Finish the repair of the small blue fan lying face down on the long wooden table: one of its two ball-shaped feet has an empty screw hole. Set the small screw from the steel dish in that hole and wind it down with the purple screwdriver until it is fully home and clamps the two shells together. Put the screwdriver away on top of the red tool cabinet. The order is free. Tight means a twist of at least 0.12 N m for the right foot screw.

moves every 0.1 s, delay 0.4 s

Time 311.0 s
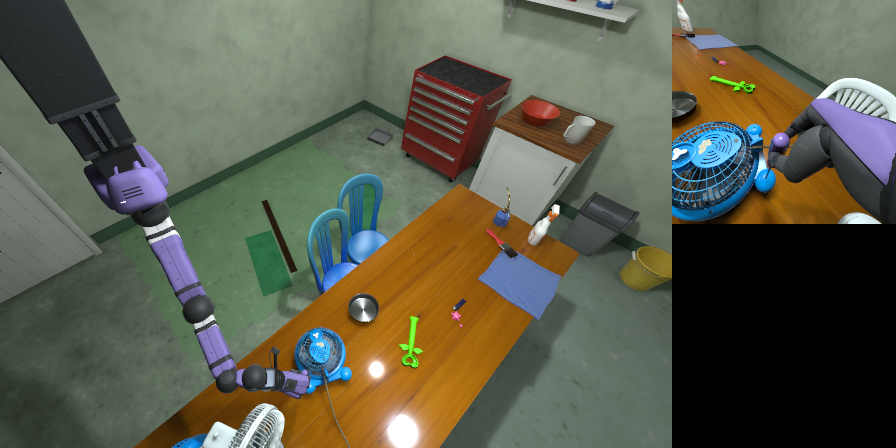C549 R471813338516590541592501462001t518531621i516563622m507532570r492528565l483531556e382754376

R499508498
R499508500
R497509501
R496511504500500500500
hold
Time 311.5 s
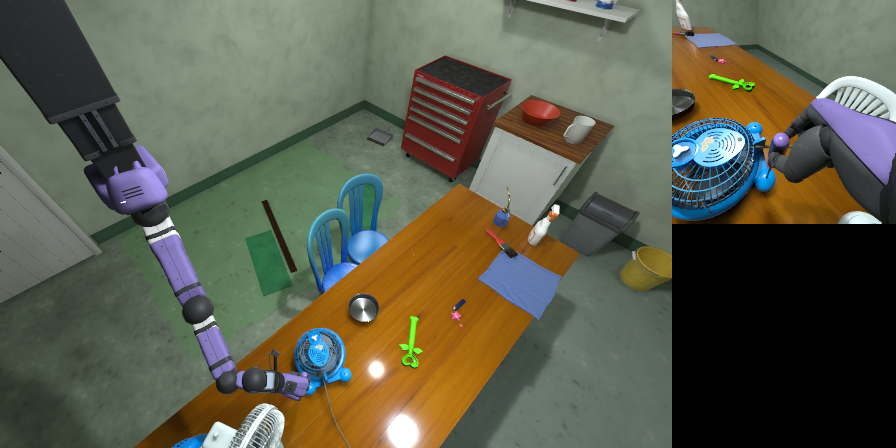C549 R470816337515590541592501462001t518531621i516563622m507532570r492528565l483531556e382753375

R497509505
hold
hold
R498506504
R499502503
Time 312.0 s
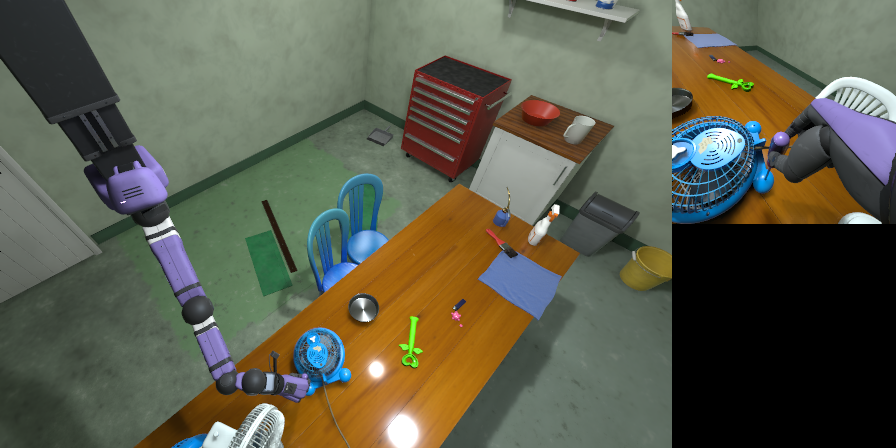C549 R470817336517590540592500462001t519531621i516563622m507532570r492528565l483531556e382753375

R500497504
R501492505
R502489505
R502488503
R501490501
R501492500
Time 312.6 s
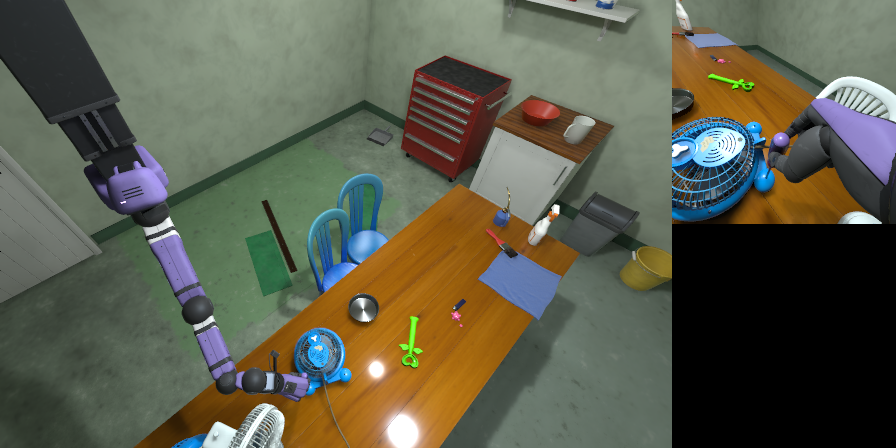C549 R470816337516590540592501462001t518531621i516563622m507532570r492528565l483531556e382753375

R501496499
R501500500
R500503501
R500503500
Rt504538479
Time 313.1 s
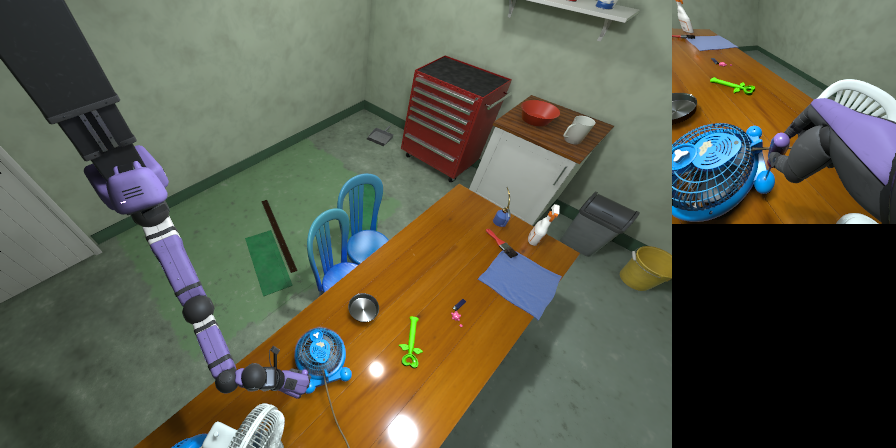C549 R471811338516590540592501462001t518531621i516563622m507532570r492528565l483531556e382754376

hold
hold
hold
hold
R500501500
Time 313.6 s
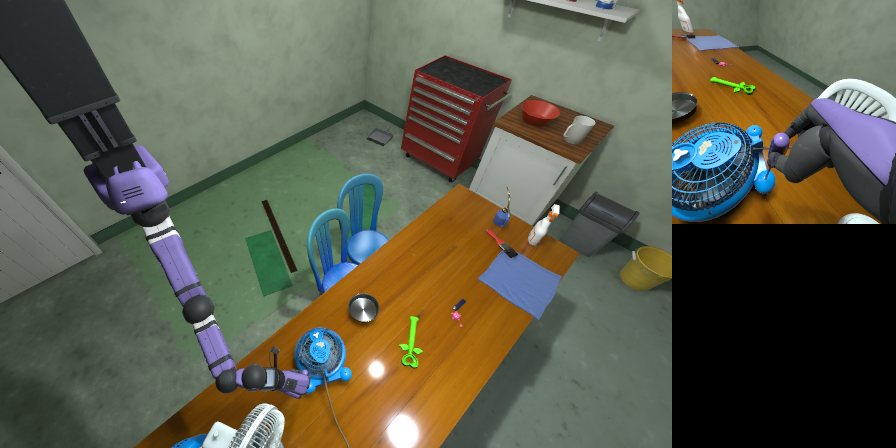C549 R471812338516590541592501462001t518531621i516563622m507532570r492528565l483531556e382754376

hold
R499501500
R500501499
R500502499
R500502500
R499503500
R499503499
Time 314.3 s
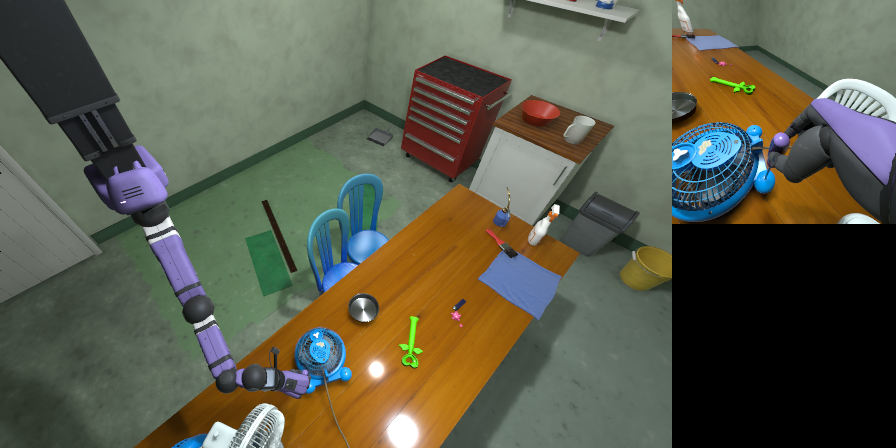C549 R471812338516590541592501462001t518531621i516563622m507532570r492528565l483531556e382754376

R499504498
R499505499
R499507499
R499508498
R498509498
